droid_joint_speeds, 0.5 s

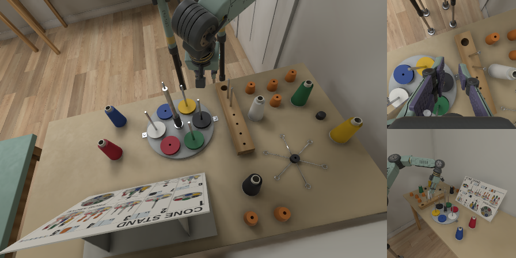R joints -47 116 86 103 49 106 -39, 604 -37 205, -38 13 -92, 33 95 0, 25. Torso joints 600. Base. Camera 1045 -108 646, -50 -2 -87, 18 97 -13

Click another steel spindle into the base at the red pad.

[-0.36, -0.10, 0.14, -0.14, -0.06, -0.18, -0.51, 0.79, -0.002, 0.000, 0.000, 0.000]
